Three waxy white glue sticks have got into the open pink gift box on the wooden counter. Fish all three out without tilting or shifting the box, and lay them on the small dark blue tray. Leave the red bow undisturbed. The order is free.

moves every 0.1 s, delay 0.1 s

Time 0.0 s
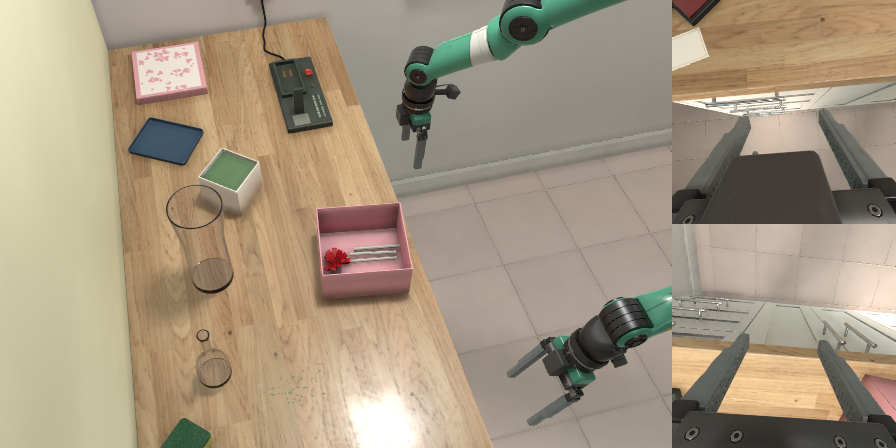C553 R544789516500600500524500403080e585685503 L583788368454588488476500597080e666711388

hold
R500501501
R501503505502497501500
R503506512505493502500
R504510521509488503500
R506513530514483504500e516518498
R508515538518477504500e524523497
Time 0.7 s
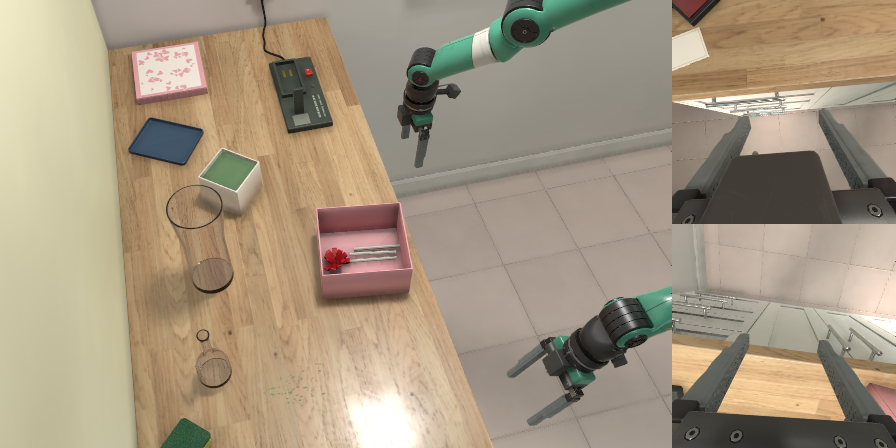C553 R545791519498600504530505405080e587686503 L583788368454588488476500597080e666711388

R509515545522470504500e531528495
R511513550526465503500e536530494
R513509551530459501500e543532491
R515502548535454499500e549533487
R516494543538449496500
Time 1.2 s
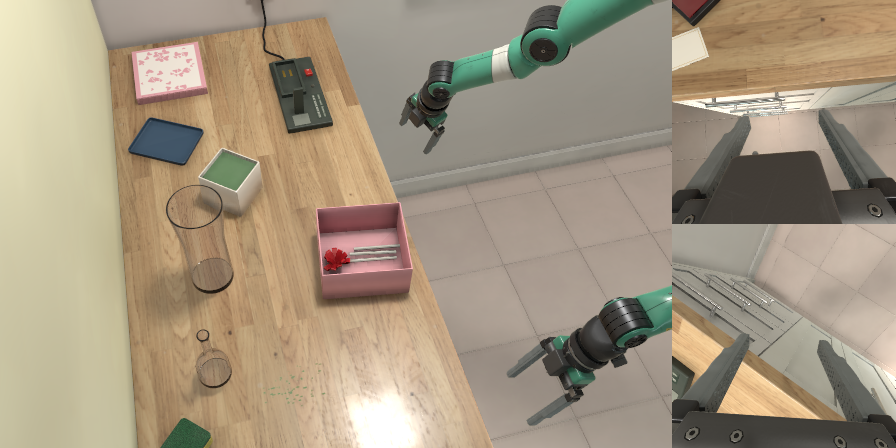C553 R548797537486594531565533431080e599697501 L583788368454588488476500597080e666711388

R514484532542445494500
R502470516545442495500
R480452488547438501500
R455433452545435509500
R442419413541431516500
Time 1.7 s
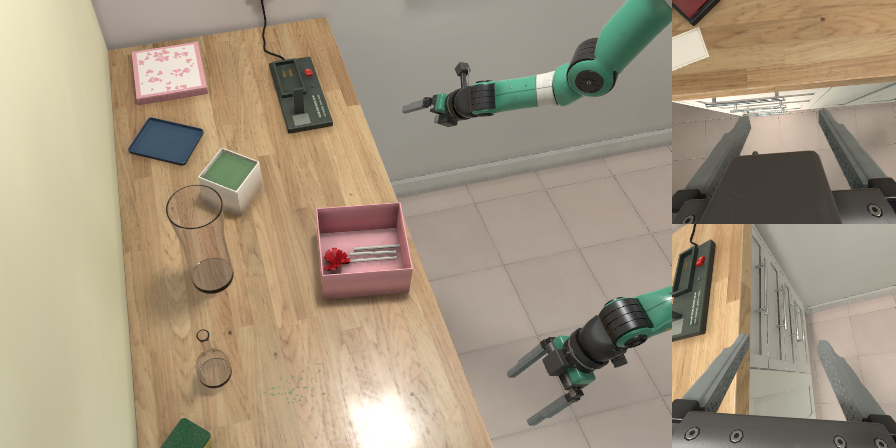C553 R551789549453568556587544520080e623709493 L583788368454588488476500597080e666711388

R447414380536429519500
R468419357532428518500
R497430346529428514500
R527446347528430509500
R552464358528433505500
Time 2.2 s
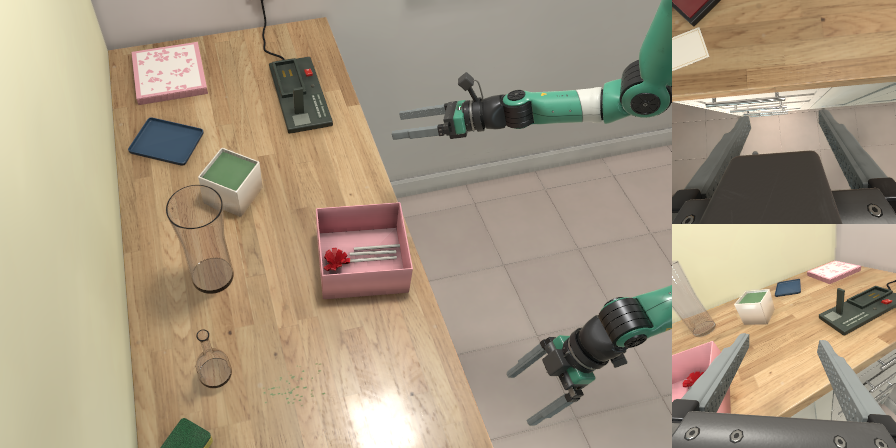C553 R533758503405531507515524596080e645711483 L583788368454588488476500597080e666711388

R571479375527438502500
R583491397526443499500
R588500420526449496500
R588506442524455494500
R582509461522462493500
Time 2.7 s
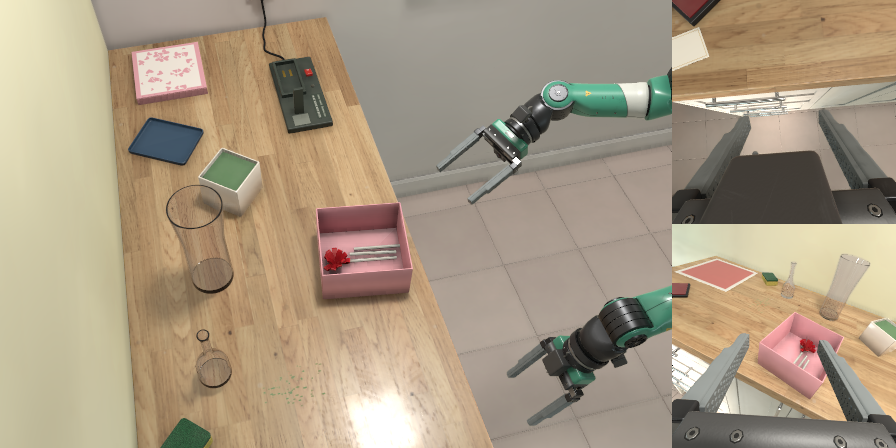C553 R560748454427540445436488576080e664707481 L583788368454588488476500597080e666711388

R574509477520468492500
R563508487517475493500
R550506495514480494500
R536504498510486495500
R522502500506491497500
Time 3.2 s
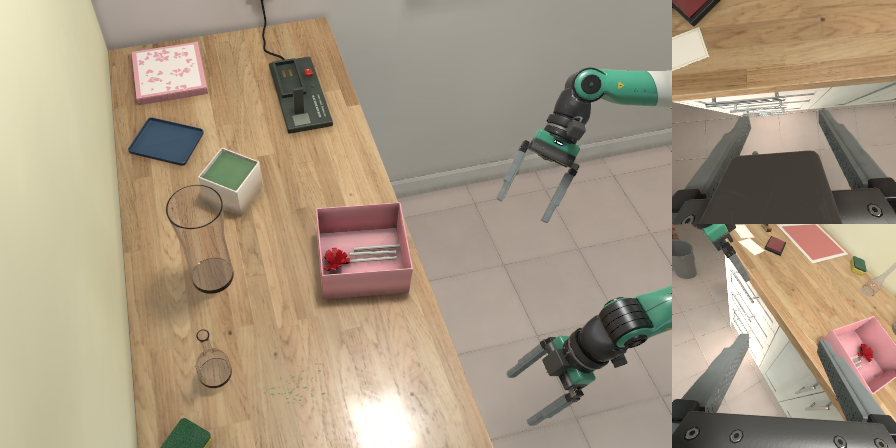C553 R590751444459563434409479537080e675703483 L583788368454588488476500597080e666711388

hold
R505501500501498499500
hold
R500500500
hold
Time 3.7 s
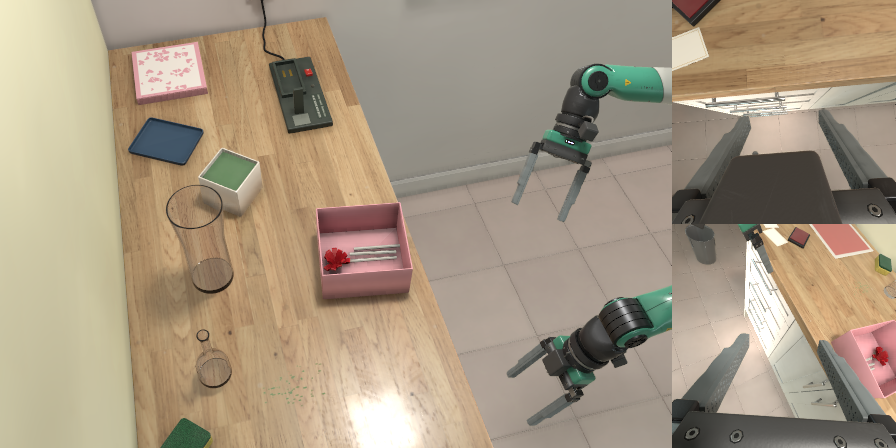C553 R595752444466567435406480528080e676702483 L583788368454588488476500597080e666711388

hold
B500498502
B501493509
B502485518
B503477528
B505469536
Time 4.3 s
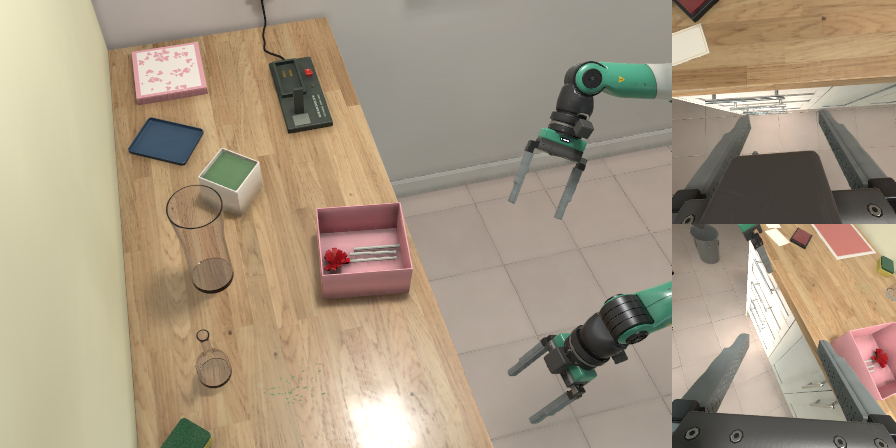C553 R593752446468567433405480525080e674702487 L584788369454588487472500596080e666711392

B506462544
B507456552
B508451559
B510446565
B511442570
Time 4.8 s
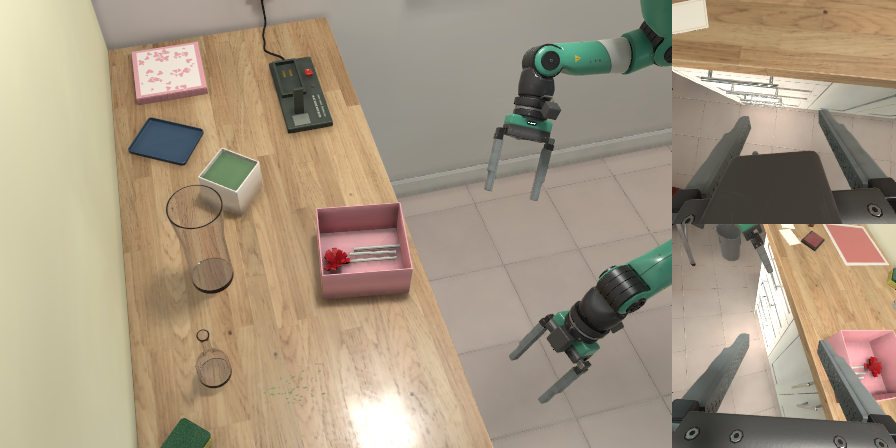C553 R583752455481567429402480507080e656702509 L588788378457588479455500589080e665711414

B512438575
B512435578
B513433581
B514431583
B514431583
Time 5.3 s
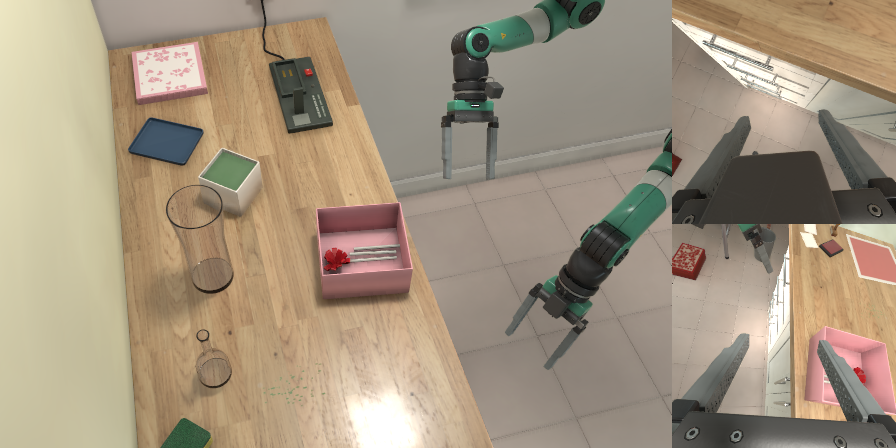C553 R563752465502567426404480479080e619702537 L590788393465588467431500573080e654711448

B513432582
B513433581
B512435578
B512438574
B511442570
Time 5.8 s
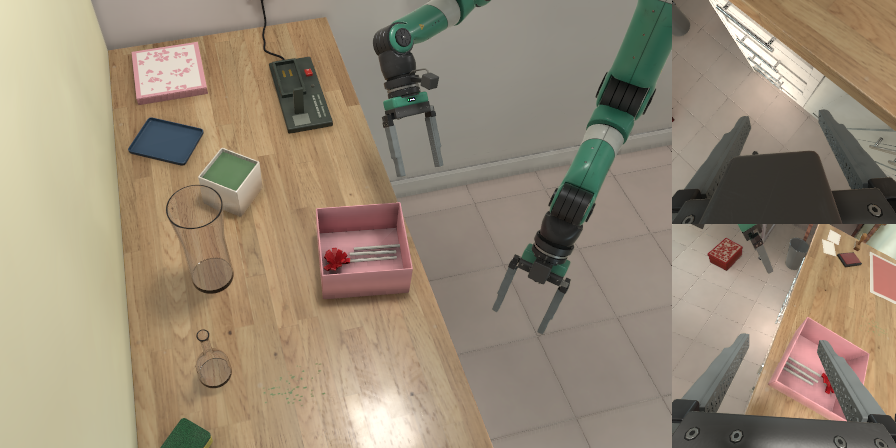C553 R540752470524567430415480451080e572702554 L587788408476588458413500549080e632711480

B510447565
B508452558
B507457551
B506463544
B504471535
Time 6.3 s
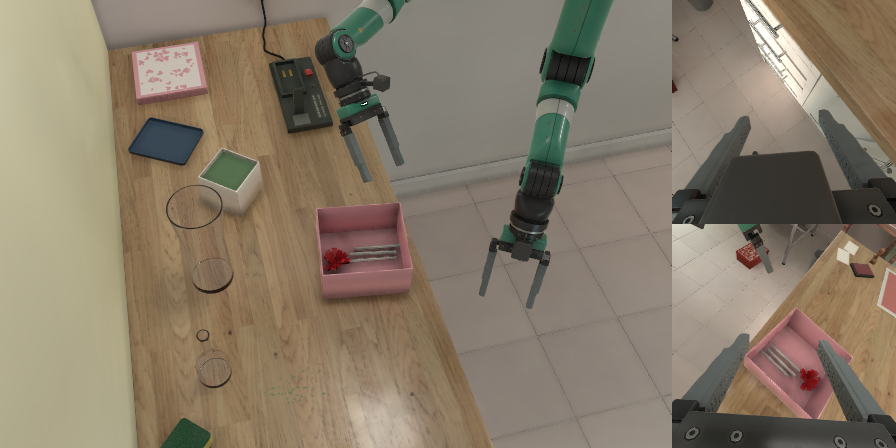C553 R523752468539567437428480434080e534702557 L583788419486588454404500529080e609711500

B503478526
B502486518
B501493509
hold
hold
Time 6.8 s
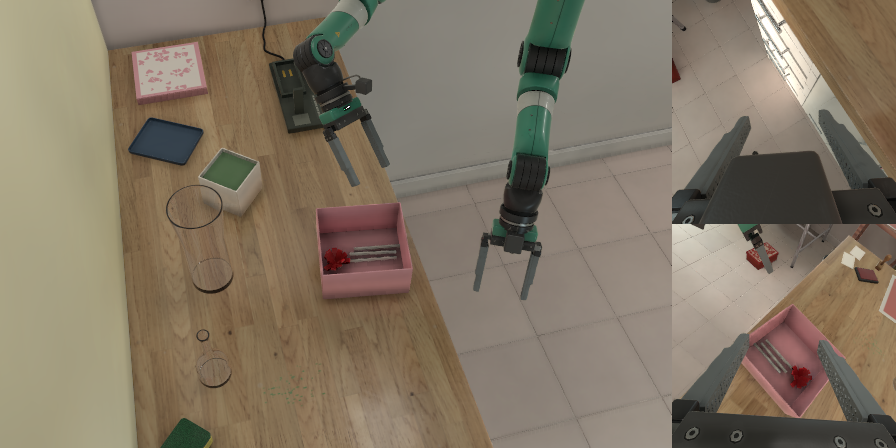C553 R518752467544567440433480429080e519702556 L581788422490588453402500521080e600711506

hold
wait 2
R500503500e500503500 L500503500e500503500
R500510500e500510500 L500510500e500510500
R500519500e500519500 L500519500e500518500
R500528500e500525500 L500528500e500524499
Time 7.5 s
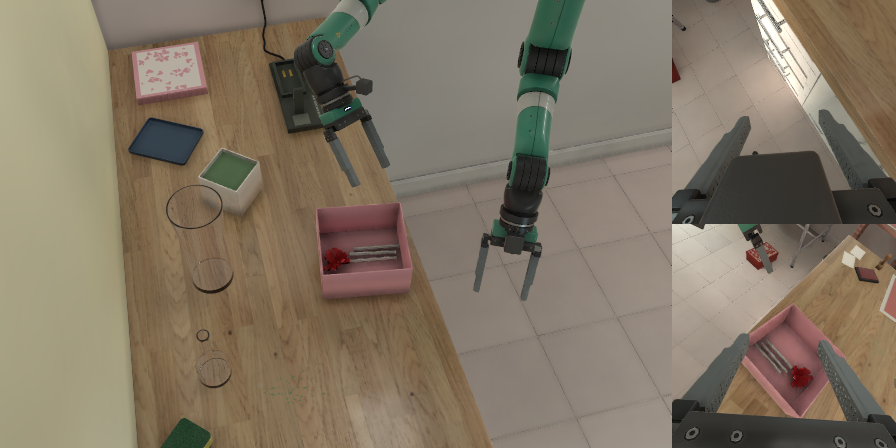C553 R518753467543567440433480429080e519703556 L581789422490588453402500521080e600712505

R500532500e500527499 L500532500e500527498
R500531500e500527499 L500531500e500527498
R500528500e500527500 L500529500e500527499
R500527500e500527500 L500527500e500527500
R500523500e500527501 L500523500e500527502
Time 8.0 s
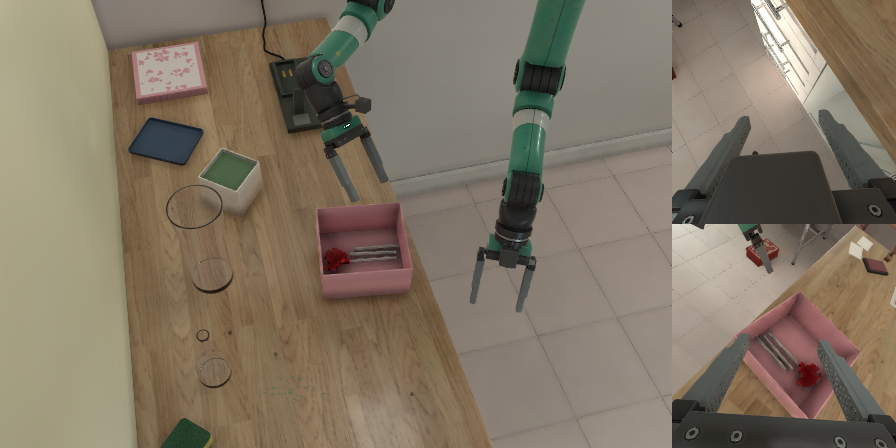C553 R518765467543567440433480429080e519714556 L581801421490588453402500521080e600722505

R500515500e500522501 L500515500e501522503
hold
hold
R500501500
hold
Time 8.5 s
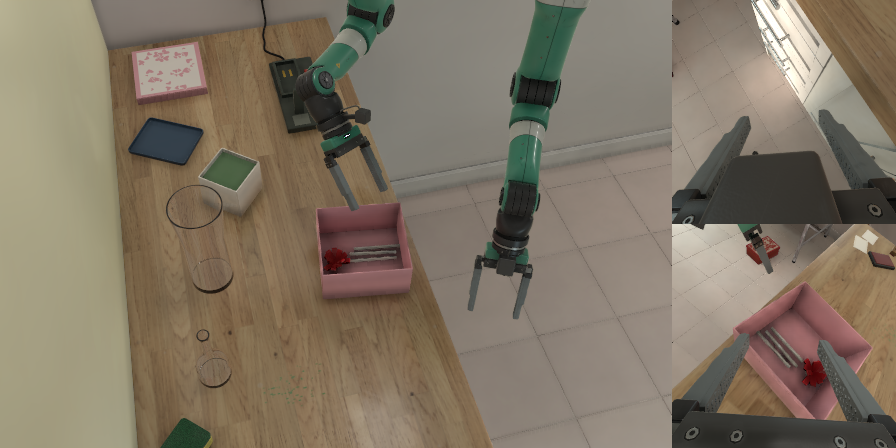C553 R518771467543567440433480429080e519721556 L581807422490588453402500521080e600730506

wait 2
R501503497501496501470
R503506493503492501500
R504509487505486503500
R504510483506482504500
R505511481508480506500
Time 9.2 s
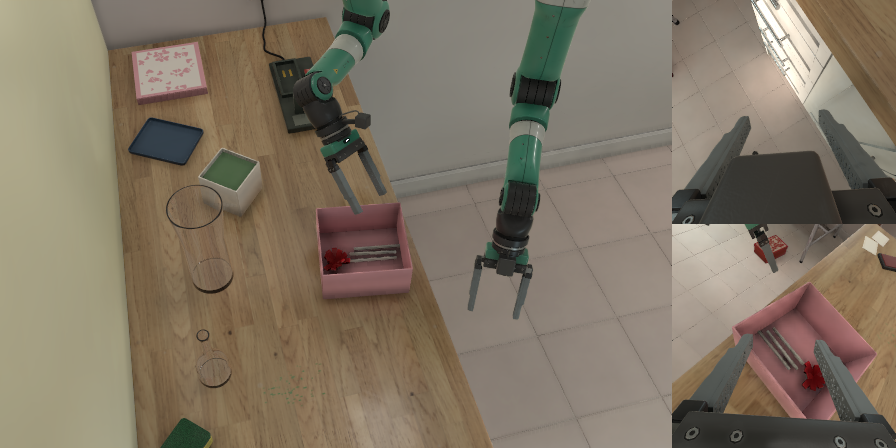C553 R519773465547569445439481423064e516724553 L581807422490588453402500521080e600730506

R504513482509479507500
R504517486510480509500
R503520490510480509500
R503522493510481510500
R502523495510481511500
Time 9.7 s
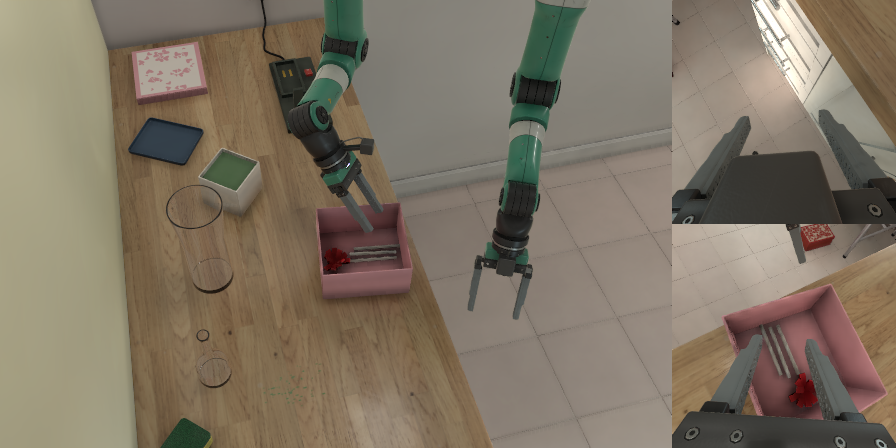C553 R521779458552580469465487407050e505730535 L581807421490588453402500521080e600730506

R502525496509480512500
R502526496508480512500
R502527496507482512500
R501526496505484511500
R501523497504486509500
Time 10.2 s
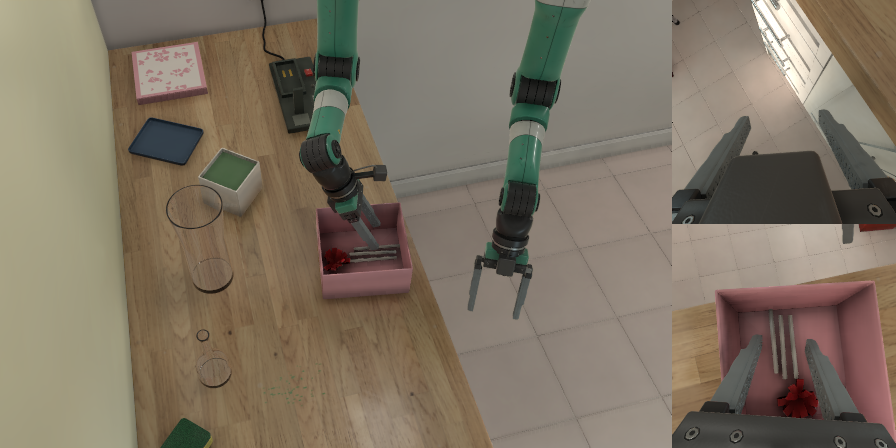C553 R522789456543590493494496400050e501730520 L581807421490588453402500521080e600730506

R501519498503489507500
R501512499
R500506500501497502500
hold
hold
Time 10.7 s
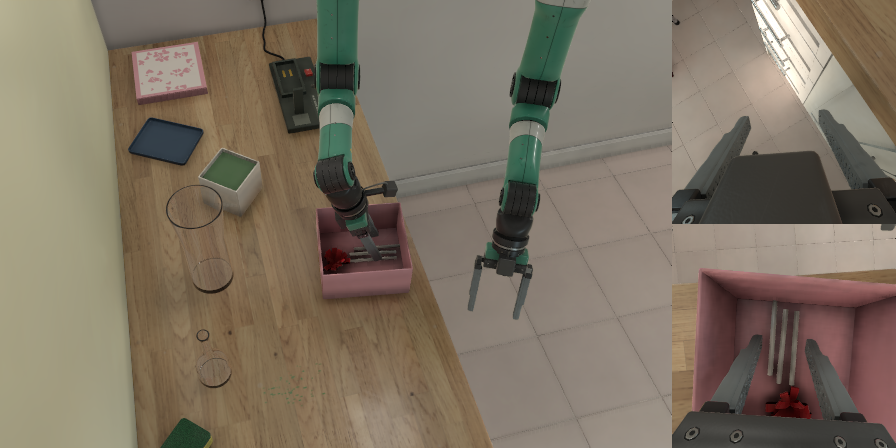C553 R522797456535594503508500400050e501729513 L581808422490588453402500521080e600730505

hold
R500507500
R500513500
R500517500
R500517501
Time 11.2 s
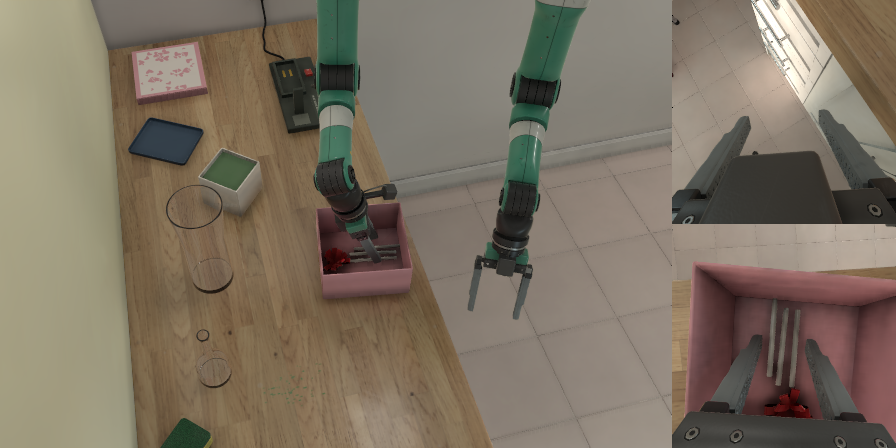C553 R522799455535594503508500400050e501729512 L581808422490588453402500521080e600730505

R500512501
hold
hold
hold
R500500500
R500499500
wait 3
R500500500500500500460
R499500500500500500460
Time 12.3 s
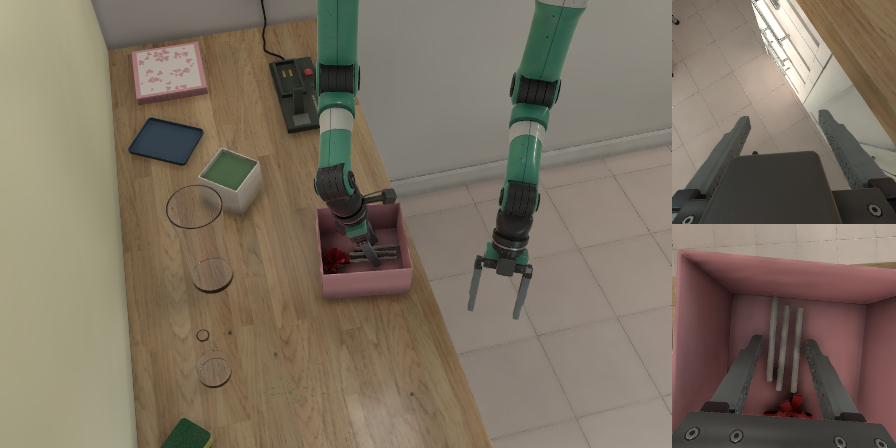C553 R522802456534594503508500400050e501729512 L581808422490588453402500521080e600730505

R499500499500500500460
R499500499500500500460
R499500500500500500471
hold
hold
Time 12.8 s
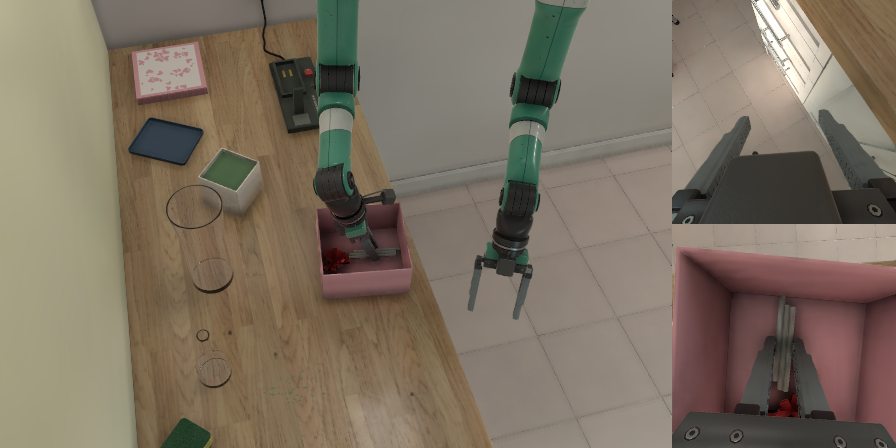C553 R522802455534594503508500400019e501729511 L581808422490588453402500521080e600730505

hold
R500499500
R500495502
R499489505
R497481508
R495476510
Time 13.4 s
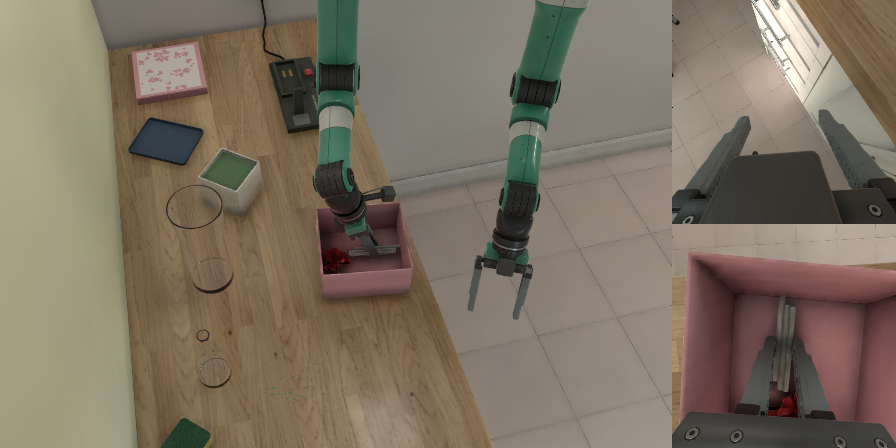C553 R522800456534594503508500400019e501729513 L581808421490588453402500521080e600730505

R495475510
R496478509
R497485506
hold
hold
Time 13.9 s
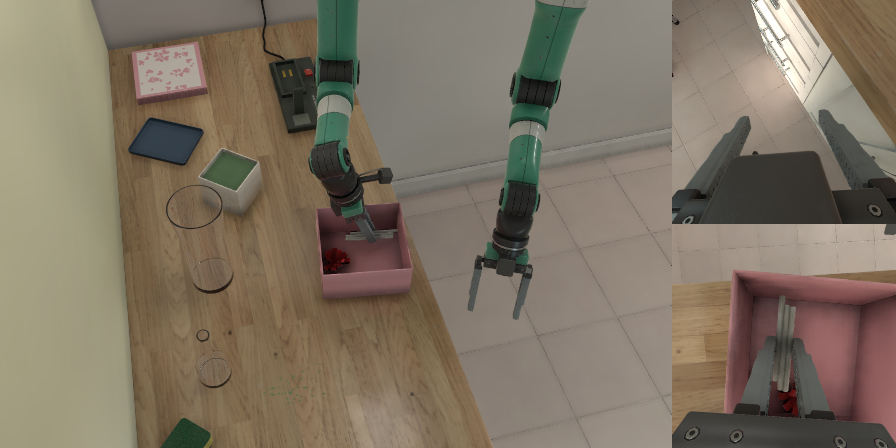C553 R520792460534594503508500400019e501730517 L581808422490588453402500521080e600730505

hold
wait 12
R500498500
R498488500498503499500
R496475501497506498500
R490460506495510497500
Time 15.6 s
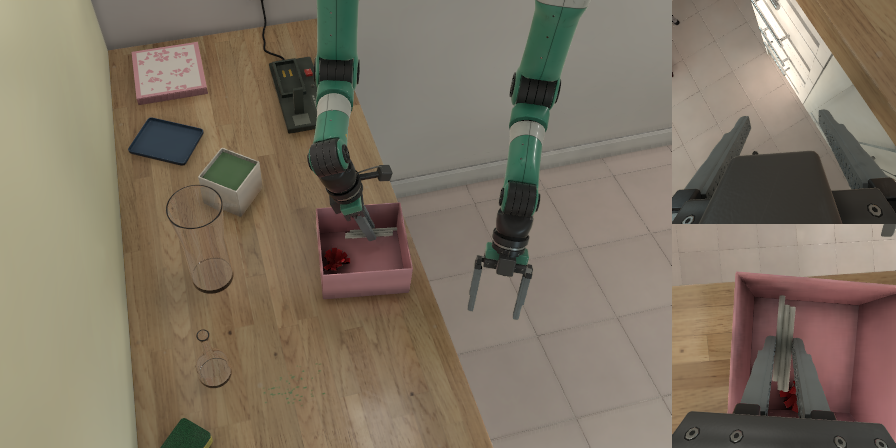C553 R519789460535594501507499400019e501730518 L581808421490588453402500521080e600730505

R483452512495514497500
R474457519497518498500
R466470525499522500500
R462483527502524501500
R461492527503525501500
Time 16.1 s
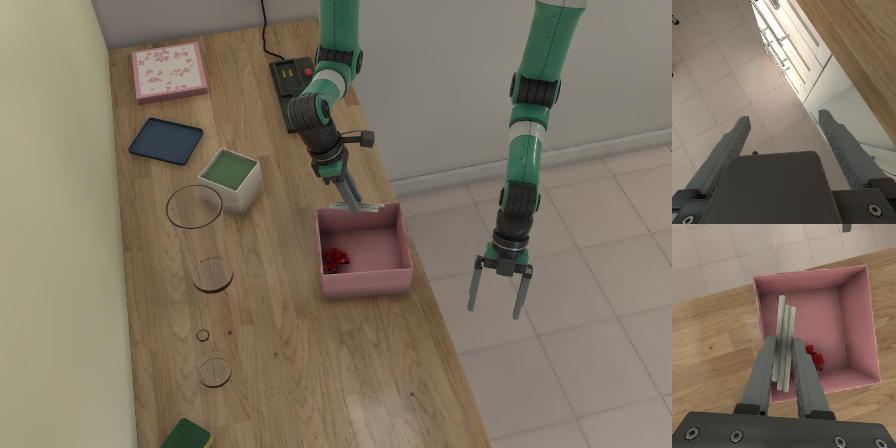C553 R510773466536592488483494402019e502730528 L581808421490588453402500522080e600730505

R462497526504525501500
R463499525503525502500 L500500500
R464500524503525502500
R465500523502525502500
R466500522502525501500
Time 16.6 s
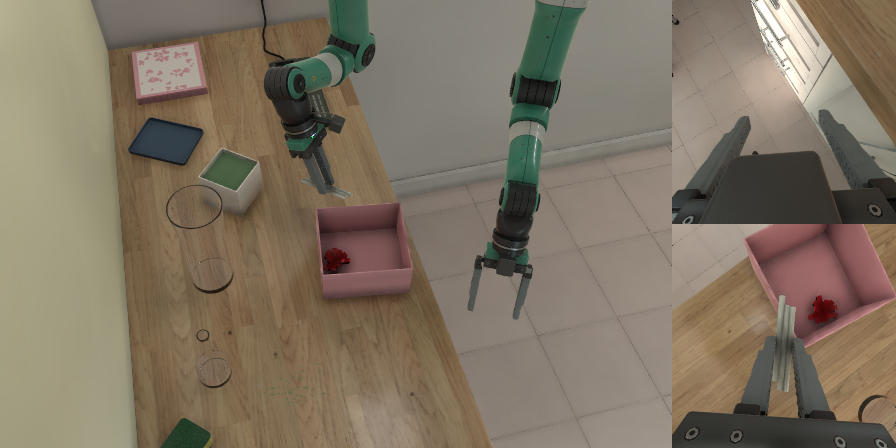C553 R495772476529593480450496413019e509729535 L581808422490588453402500521080e600730505

R467500522501525501500
R467501521501525501500
R468501521501525502500
R468500521501525502500
R468500521500525502500
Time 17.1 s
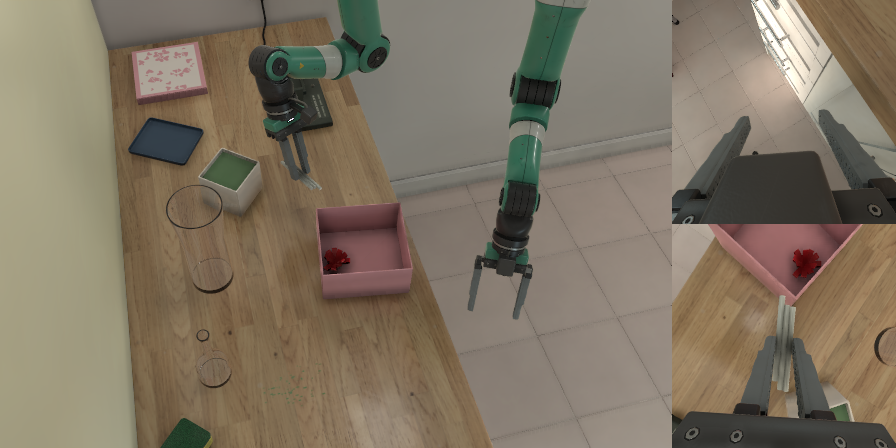C553 R481772485519594472423496436019e516728535 L581808422490588453402500521080e600730505

R469499521500525502500
R469498522500525502500
R469496523500525502500
R470495524499525502500
R471492525499525502500
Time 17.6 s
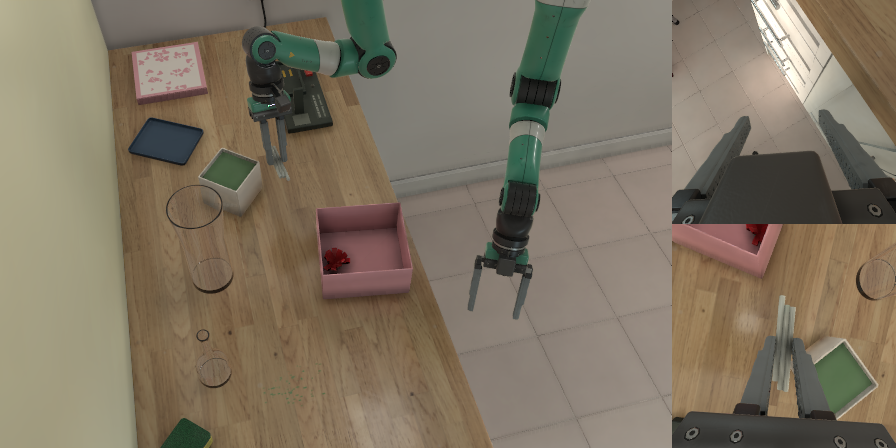C553 R468771494506594466406494467019e519728530 L581808422490588453402500521080e600730505

R472490526499525502500
R468489527499524502500
R463490528499524502500
R457494530499524501500
R453499530499525499500
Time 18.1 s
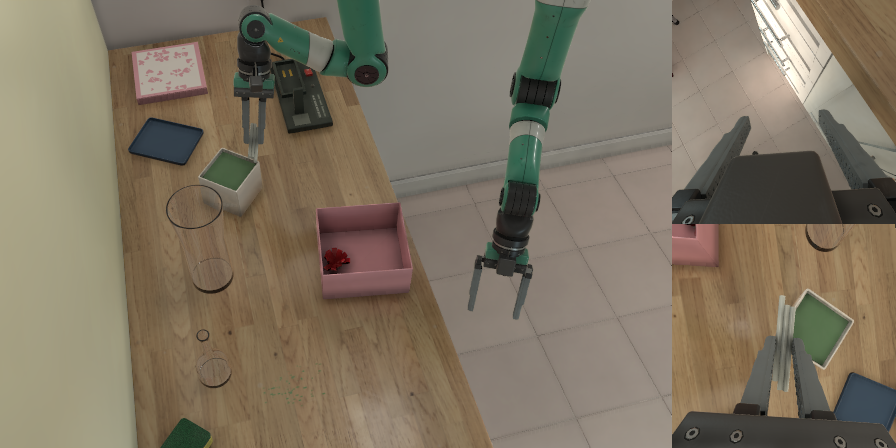C553 R455767504491593465400491502019e516729524 L581808422490588453402500522080e600730506

R450505529498524497500
R449510527498524495500
R449512527498524494500
R450513527498524494500
R451513528499524495500
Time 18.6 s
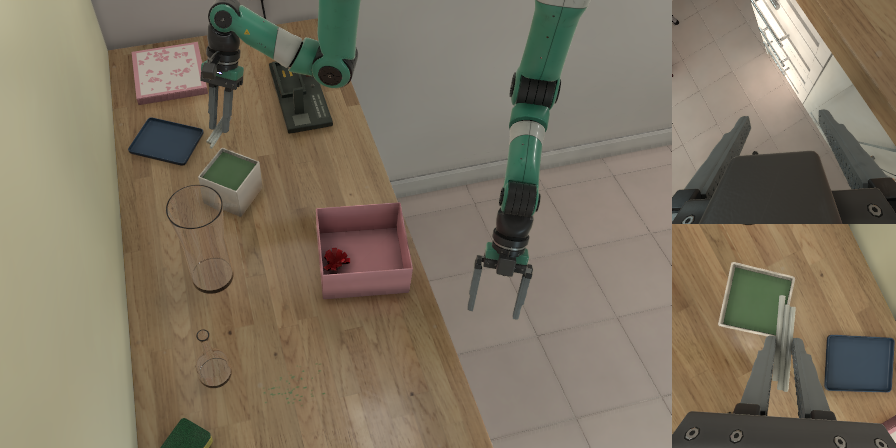C553 R434770516485593466407498536019e500730525 L581808422490588453402500522080e600730505

R453513528499524495500
R455516529499525496500
R456520529499525496500
R457527529500525497500
R457533528500524498500
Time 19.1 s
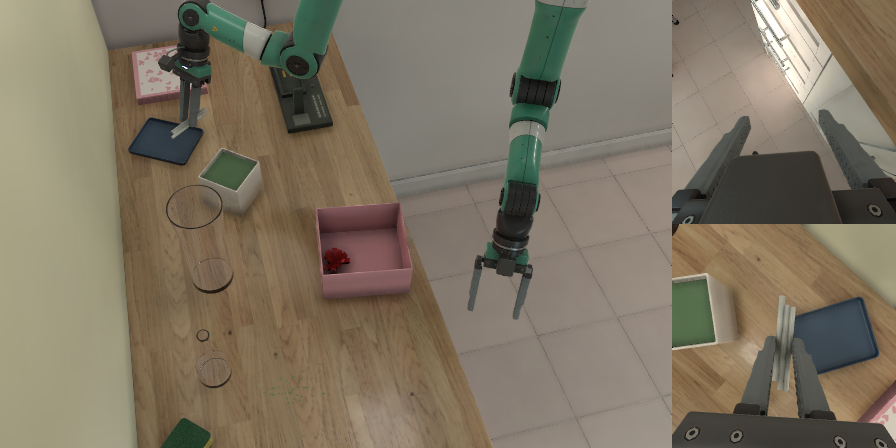C553 R415776528481593469425506565019e484728530 L581808422490588453402500522080e600730505

R459541526500523499500
R463546524501522501500
R472547519502518501500
R482544513502513501500
R490535507502508501500
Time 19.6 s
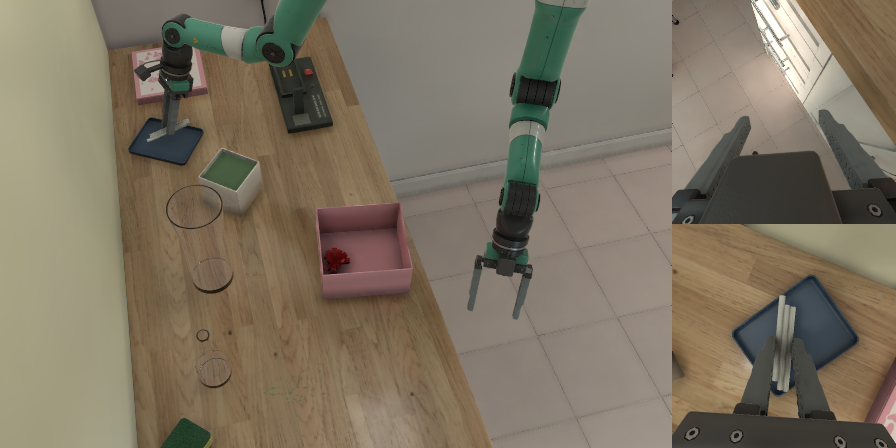C553 R400794537474594476448507585019e472724534 L581808422490588453402500522080e600730505

R495526502502505501511
R499515500
R500508500
hold
R500501500
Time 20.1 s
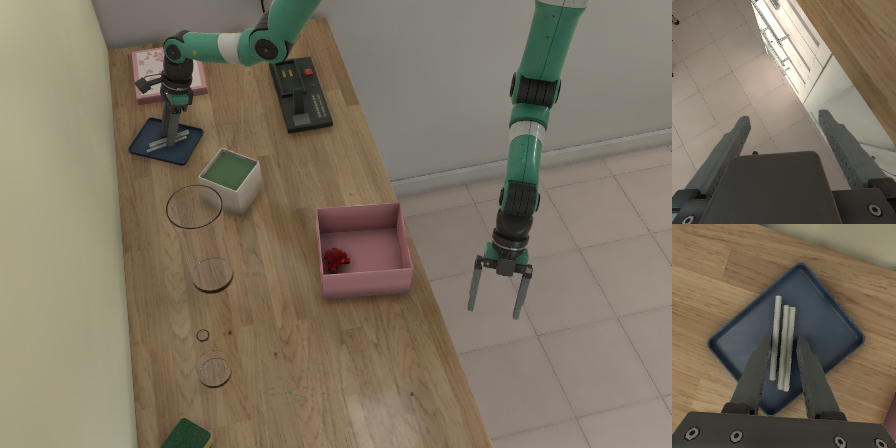C553 R398802539472594480453505588030e469722535 L581808422490588453402500521080e600730505

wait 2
R500489500
R501477500499500501540
R506462499499499501540
R514452498498499500540
R520448497499499500532
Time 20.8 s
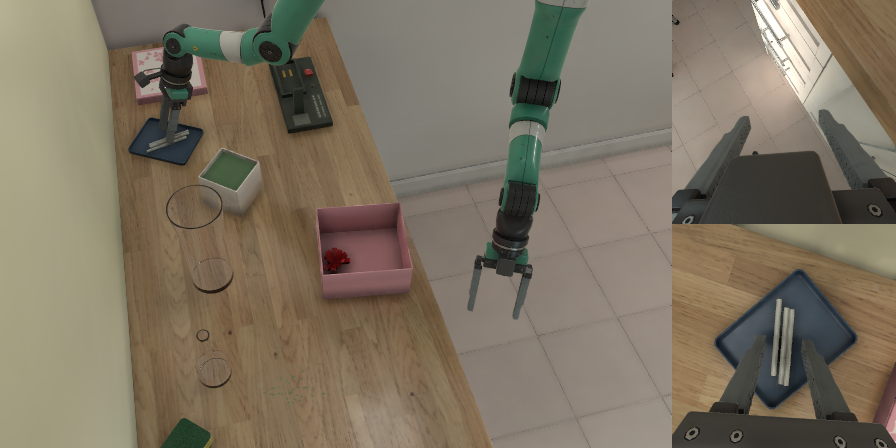C553 R398796539471594479453505588048e472724534 L581808422490588453402500521080e600730506

R525450496
R525459496500500499500
R522468497
R515480498
R508490499
